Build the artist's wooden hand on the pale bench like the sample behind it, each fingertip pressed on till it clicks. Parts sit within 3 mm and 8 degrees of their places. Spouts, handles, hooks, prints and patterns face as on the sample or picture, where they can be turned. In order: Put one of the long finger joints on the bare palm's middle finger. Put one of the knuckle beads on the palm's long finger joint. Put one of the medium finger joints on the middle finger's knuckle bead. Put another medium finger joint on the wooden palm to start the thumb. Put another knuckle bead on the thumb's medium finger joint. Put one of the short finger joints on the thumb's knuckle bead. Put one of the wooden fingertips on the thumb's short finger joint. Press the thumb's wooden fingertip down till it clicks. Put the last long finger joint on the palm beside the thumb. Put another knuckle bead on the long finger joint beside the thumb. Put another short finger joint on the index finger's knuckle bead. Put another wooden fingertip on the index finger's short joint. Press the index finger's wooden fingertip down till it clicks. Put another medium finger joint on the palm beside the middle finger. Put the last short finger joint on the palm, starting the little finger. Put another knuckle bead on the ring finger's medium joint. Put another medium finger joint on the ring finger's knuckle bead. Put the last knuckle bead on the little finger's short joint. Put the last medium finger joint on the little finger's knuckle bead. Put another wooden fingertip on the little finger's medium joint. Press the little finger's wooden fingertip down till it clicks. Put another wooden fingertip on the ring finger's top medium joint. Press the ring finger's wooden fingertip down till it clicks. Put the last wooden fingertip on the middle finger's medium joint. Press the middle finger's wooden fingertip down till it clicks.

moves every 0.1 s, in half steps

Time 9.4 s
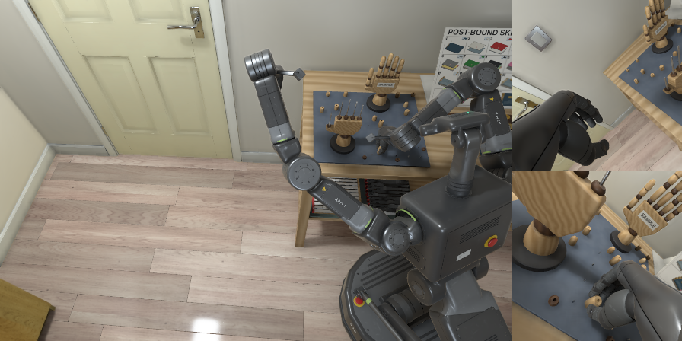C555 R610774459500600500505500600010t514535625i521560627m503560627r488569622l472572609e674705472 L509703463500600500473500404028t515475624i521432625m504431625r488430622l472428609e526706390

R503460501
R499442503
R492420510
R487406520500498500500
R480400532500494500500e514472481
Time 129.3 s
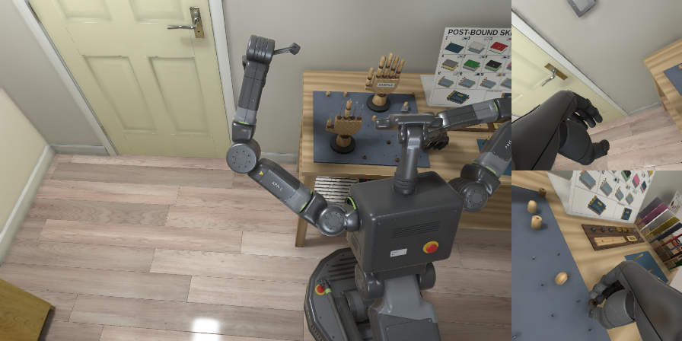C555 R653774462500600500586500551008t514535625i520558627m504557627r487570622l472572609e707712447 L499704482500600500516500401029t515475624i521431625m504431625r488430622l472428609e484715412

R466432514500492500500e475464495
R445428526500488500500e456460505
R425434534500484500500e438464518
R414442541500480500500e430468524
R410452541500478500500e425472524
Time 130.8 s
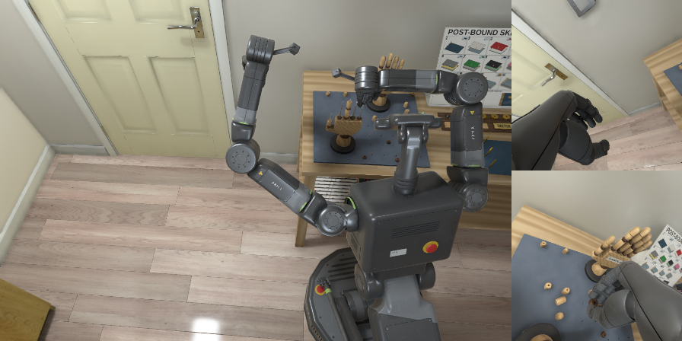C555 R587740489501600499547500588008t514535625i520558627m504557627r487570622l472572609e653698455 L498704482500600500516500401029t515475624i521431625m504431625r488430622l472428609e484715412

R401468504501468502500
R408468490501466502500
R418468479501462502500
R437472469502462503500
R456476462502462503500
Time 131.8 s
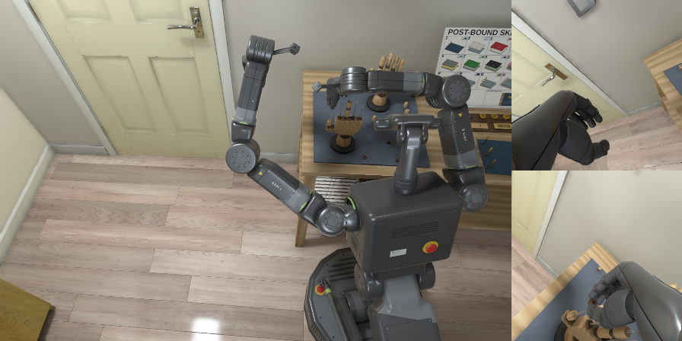C555 R559729475501600500487500599008t514535625i520558627m504557627r487570622l472572609e641697452 L499704482500600500516500401029t515475624i521431625m504431625r488430622l472428609e484715412

R504510481498488501500
hold
hold
R502498499
hold
hold
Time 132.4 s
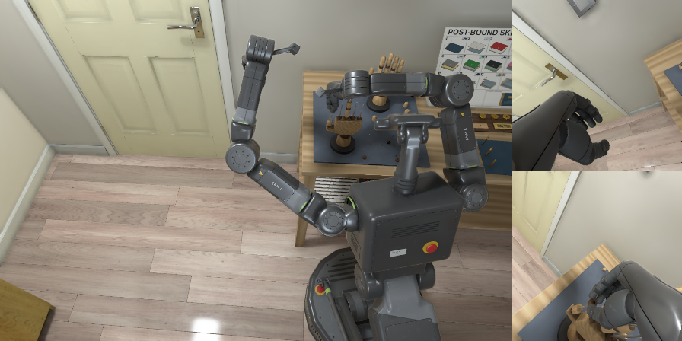C555 R559731473500600500482500598008t514535625i520558627m504557627r487570622l472572609e643696452 L498704482500600500516500401029t515475624i521431625m504431625r488430622l472428609e484715412

R503502498504500502500
R505506497507498503500
R506508498506500501500
R504508500
R502510499
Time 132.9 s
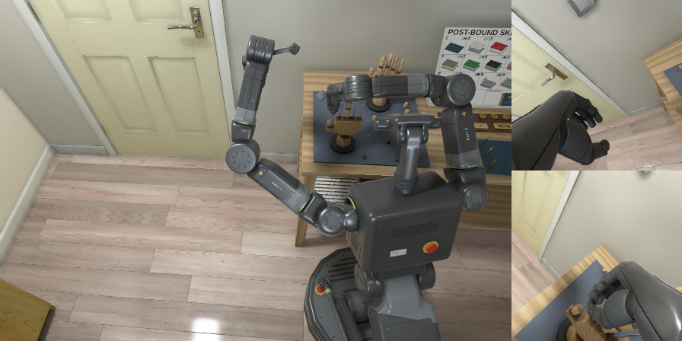C555 R560733473499600503482497598008t514535625i520558627m504557627r487570622l472572609e644696452 L498704482500600500516500401029t515475624i521431625m504431625r488430622l472428609e484715412

R501510497
hold
hold
hold
hold
R503512498
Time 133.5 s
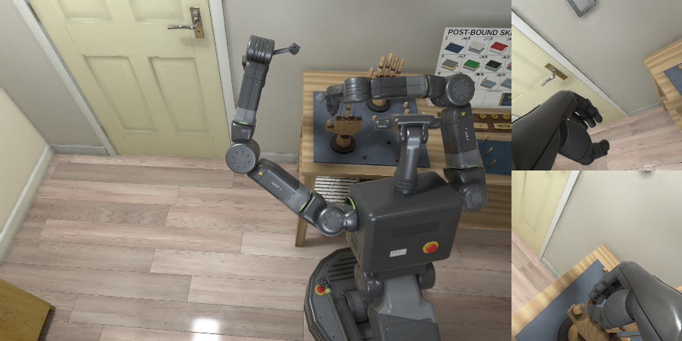C555 R560734473499600503482497598008t514535625i520558627m504557627r487570622l472572609e644697453 L498704482500600500516500401029t515475624i521431625m504431625r488430622l472428609e484715412

R503526498
R502536499
R502532499
R503520498
hold
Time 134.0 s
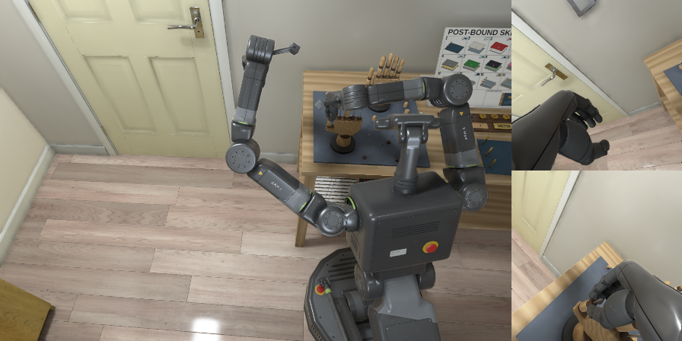C555 R560742473499600503482497598008t514535625i520558627m504557627r487570622l472572609e644699455 L498704482500600500516500401029t515475624i521431625m504431625r488430622l472428609e484715412

hold
hold
Rt499502500i500497499m500496499
R502494499t500501500i500499500m500499500
R502486499t500500499i500501500m500501500r500501500l500501500
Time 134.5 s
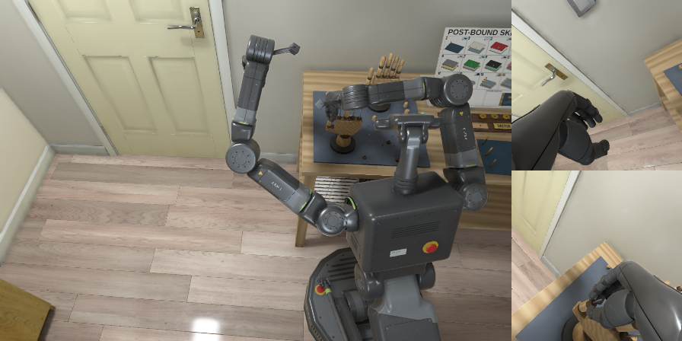C555 R560741473499600503482497598010t514533625i520559627m503557627r487570622l472572609e644699455 L498704482500600500516500401029t515475624i521431625m504431625r488430622l472428609e484715412

R502474499t500500499i500502500m500502500r500502500l500502500
R503460498t500499500i500502500m500502500r500503500l500503500
R502452499t500498500i500503500m500503500r500503500l500503500
R500454507t500495500i499506499m500507499r500505500l500505500
R498468523500502500500t501490500i500510499m500511499r500510500l500510500
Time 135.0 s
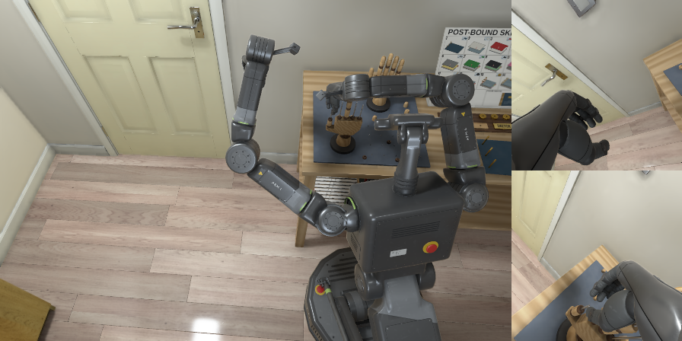C555 R560732474499600503482497598019t514530624i520564626m503564627r487575622l472577609e643697453 L498704482500600500516500401029t515475624i521431625m504431625r488430622l472428609e484715412

R494488549500504500500t501493500i501507499m501508499r500507500l500507500
R491508575500506500500t501497500r500502500l500502500
R492524591500508500500m500500499r500497500l500498500
R496536598500508500500r500496500l500497500
R504546595498508501500i500499500r500496500l500496500
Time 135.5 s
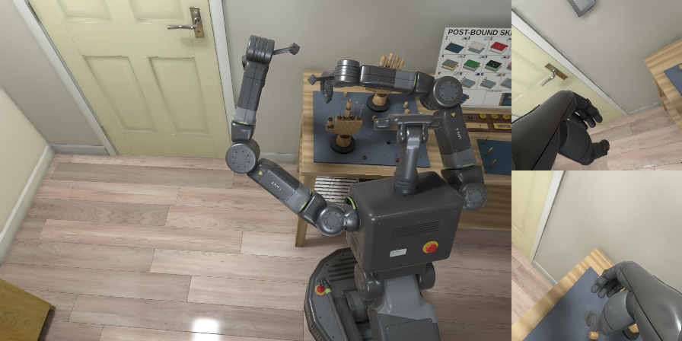C555 R557737495500600502488498599030t515525625i521570626m504569625r487577622l472580609e639703456 L498704482500600500516500401029t515475624i521431625m504431625r488430622l472428609e484715412

R512550592501506502500r500496500l500496500
R520554590501506502500r500495500l500495500
R525556586500506500500r500495500l500495500
R526558585500506500500r500495500l500495500e496556531
R529560586500506500500e497564533
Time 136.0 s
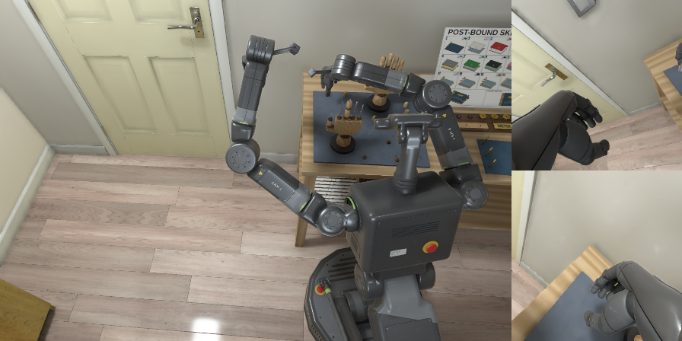C555 R562752518500600501493499600029t515525625i521569626m504569625r487570622l472573609e638714464 L498704482500600500516500401029t515475624i521431625m504431625r488430622l472428609e484715412

R530562583500506500500e493558526
R530560580501506502500e491548520
R529560574501506502500e487552518
R526560566500506500500e481558515
R518552546e483552511
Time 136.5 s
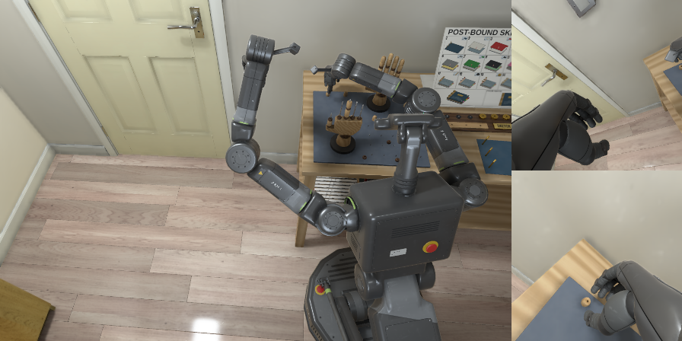C555 R569768538500600499498501600029t515525625i521569626m504569625r487569622l472572609e636728469 L499704482500600500516500401029t515475624i521431625m504431625r488430622l472428609e484715412

R508538523e492536505
R505518508e495516503
hold
hold
hold
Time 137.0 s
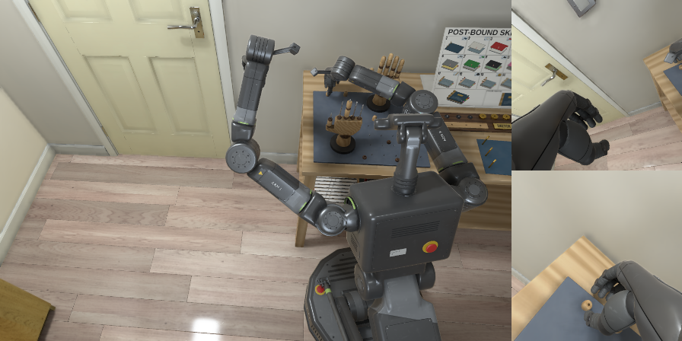C555 R570772540500600500498500600029t515525625i521569626m504569625r487569622l472572609e636732470 L498704482500600500516500401029t515475624i521431625m504431625r488430622l472428609e484715412

R502510496
R502520496
R503526498
R503524498
R503516498
